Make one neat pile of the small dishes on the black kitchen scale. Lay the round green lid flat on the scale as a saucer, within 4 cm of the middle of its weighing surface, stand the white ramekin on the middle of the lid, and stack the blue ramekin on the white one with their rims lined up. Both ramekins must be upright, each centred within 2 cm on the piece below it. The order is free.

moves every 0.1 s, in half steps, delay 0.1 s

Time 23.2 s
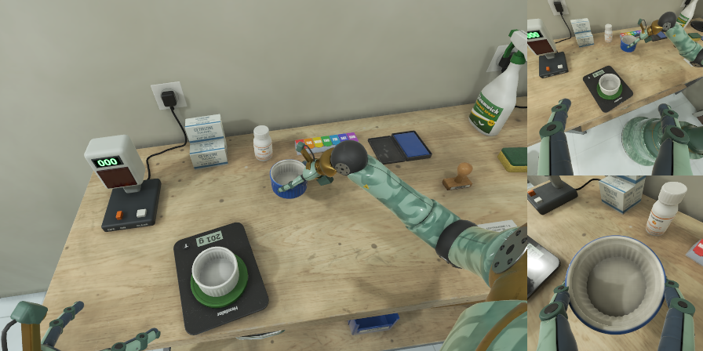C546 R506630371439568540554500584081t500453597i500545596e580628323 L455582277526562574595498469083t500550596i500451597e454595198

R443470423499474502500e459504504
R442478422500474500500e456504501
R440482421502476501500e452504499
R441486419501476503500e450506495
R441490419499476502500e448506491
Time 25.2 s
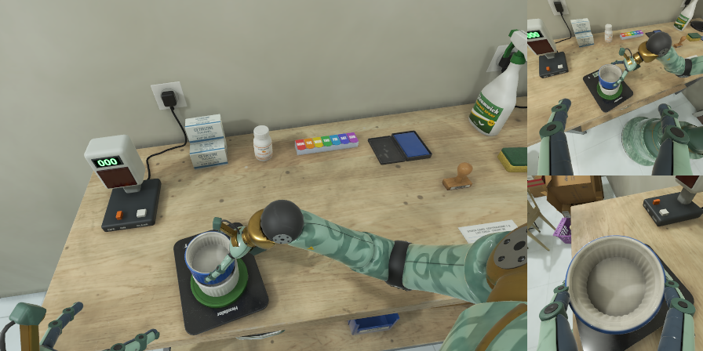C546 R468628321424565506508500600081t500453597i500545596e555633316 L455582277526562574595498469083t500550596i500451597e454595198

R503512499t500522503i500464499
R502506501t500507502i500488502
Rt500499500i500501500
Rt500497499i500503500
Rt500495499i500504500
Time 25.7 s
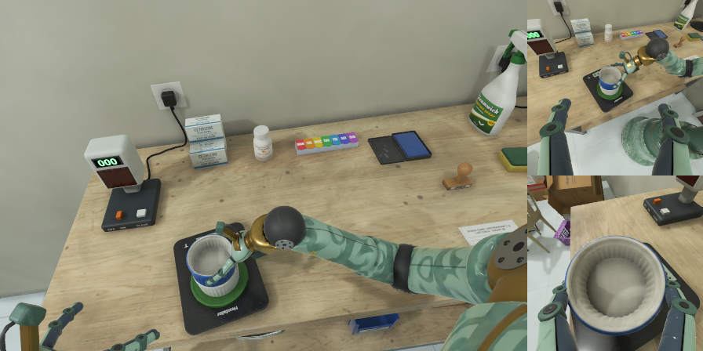C546 R468630321423563506508501600083t500452596i500547596e557634315 L455582277526562574595498469083t500550596i500451597e454595198

Rt500485491i500515492
Rt500484489
Rt500491494i500510494
Rt500499498
Rt500502502
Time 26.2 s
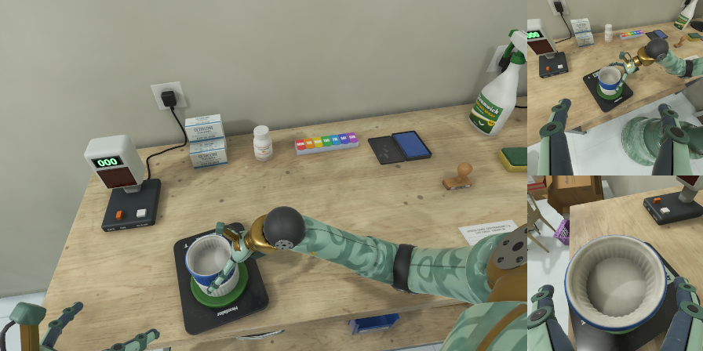C546 R468630322423563506508500600083t500436587i500561589e557634315 L455582277526562574595498469083t500550596i500451597e454595198

Rt500502501
R503498499
hold
hold
R510482500
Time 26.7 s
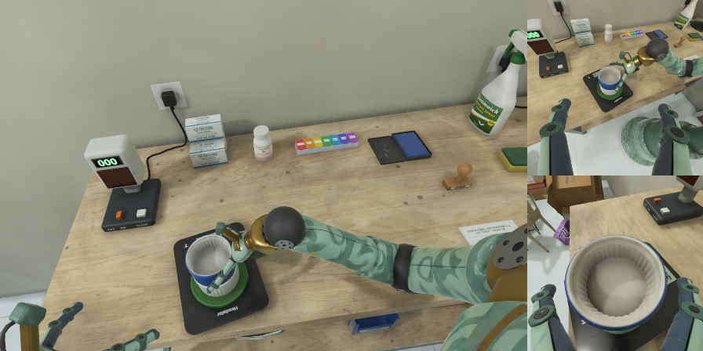C546 R468630321423563506508500600083t500438589i500562589e557634315 L455582277526562574595498469083t500550596i500451597e454595198

R518464498
R534448496e500494510
R547440495
R557444495
R561454496
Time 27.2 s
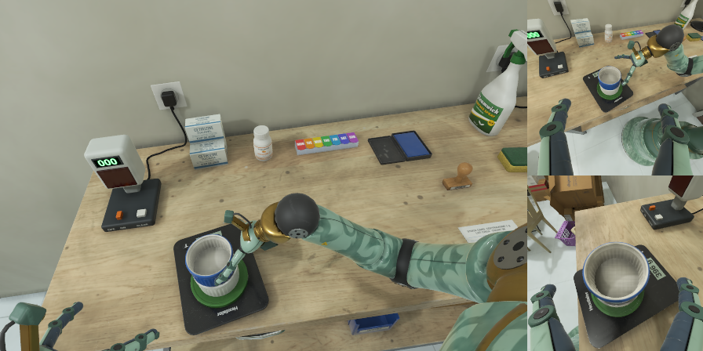C546 R475620321423563506508500600083t500438589i500562589e557632317 L455582277526562574595498469083t500550596i500451597e454595198

R551470496
R537482496
R520490499
hold
hold
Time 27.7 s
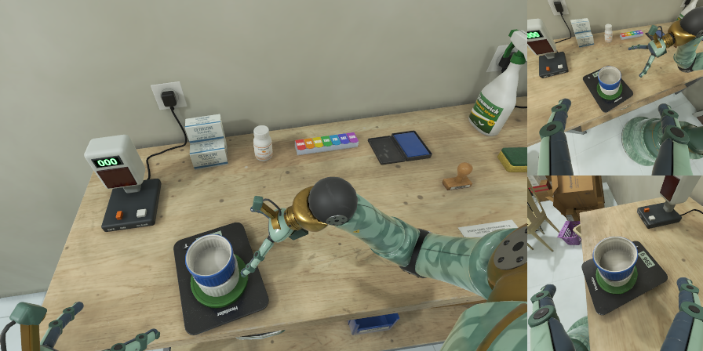C546 R486613320423563506508500600083t500438589i500562589e563631321 L455582277526562574595498469083t500550596i500451597e454595198

hold
hold
hold
hold
hold
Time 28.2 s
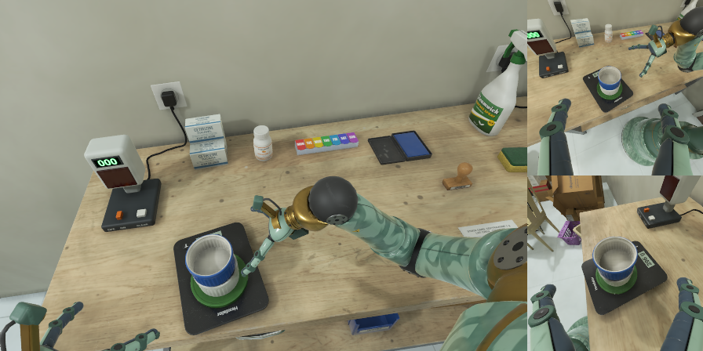C546 R486613320423563506508500600083t500438589i500562589e563631321 L455582277526562574595498469083t500550596i500451597e454595198

hold
hold
hold
hold
hold
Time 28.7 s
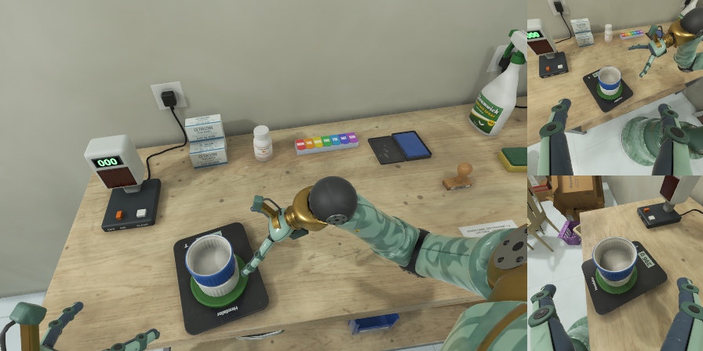C546 R486613320423563506508500600083t500438589i500562589e563631321 L455582277526562574595498469083t500550596i500451597e454595198

done
